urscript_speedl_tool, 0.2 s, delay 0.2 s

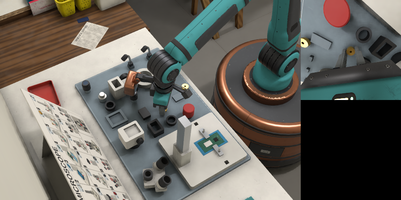R 26 1158 818, 0 100 0, -25 0 -97, 25. Camera 1183, -1 80 59, 100 2 0

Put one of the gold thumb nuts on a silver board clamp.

speedl(in_tool([-0.004, 0.002, -0.077, 0.00, 0.00, 0.00]), a=5)
rq_move(255)
